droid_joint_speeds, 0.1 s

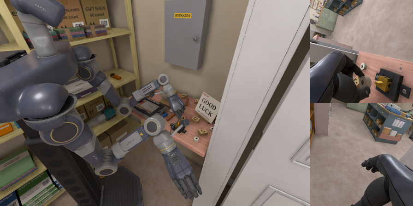R joints -29 18 29 113 -49 -95 66, 461 -319 133, 33 -9 -94, 14 -98 14, 96, tips 15 -12 123, 21 106 124, 4 106 125, -13 107 122, -28 104 102. L joints -9 35 4 84 32 -94 -81, 550 52 105, 36 0 -93, -2 100 0, 11, tips 15 -29 124, 15 -63 126, 7 -45 63, -10 -43 56, -22 -41 51. Torso joints 597. Base. Camera 304 -566 672, 14 80 -58, 98 -19 -4

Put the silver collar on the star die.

[0.00, 0.00, 0.00, 0.00, 0.00, 0.00, 0.00, 0.00, 0.000, 0.000, 0.000, 0.000, 0.000, 0.000, 0.000, 0.000, 0.000, 0.000, 0.000, 0.000, 0.000, 0.000, 0.000, 0.00, -0.06, 0.00, -0.06, 0.00, 0.10, -0.06, 1.00, 0.000, 0.000, 0.000, 0.000, 0.000, 0.000, 0.000, 0.000, 0.000, 0.000, 0.000, 0.000, 0.000, 0.000, 0.000, 0.000, 0.000, 0.000, 0.00]
